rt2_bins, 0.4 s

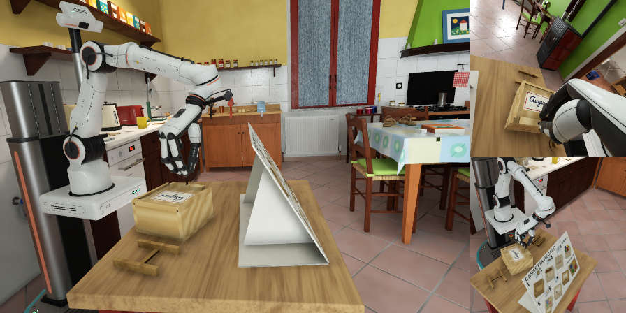R 571 -94 911, 2 4 -100, -44 -89 -4, 4, tips 22 52 176, 33 76 178, 9 79 178, -14 61 79, -31 59 72. Base. Camera 989 -777 1122, -34 91 -23, 94 34 -6

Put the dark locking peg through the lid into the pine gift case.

0 128 128 114 128 128 128 255 128 128 128 128 128 128 128 128 128 128 128 128 128 128 128 128 128 128
